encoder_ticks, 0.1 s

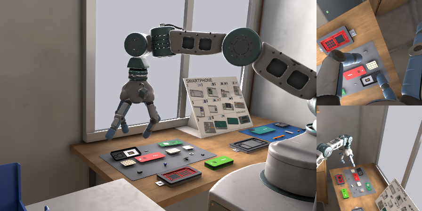R joints 87 -120 55 44 -1 82 15, 505 123 904, -1 0 -100, 94 33 -1, 56, tips 0 -35 158, 124 0 138, 0 40 158, -124 0 138. Torso joints 542. Camera -175 596 1162, 76 -62 -21, -62 -78 5
3034,683,2677,2543,2036,2977,2217,56,0,-35,158,124,0,138,0,40,158,-124,0,138,542

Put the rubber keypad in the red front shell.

2987,772,2734,2532,2034,2925,2330,34,0,-23,158,124,0,137,0,27,158,-124,0,137,544
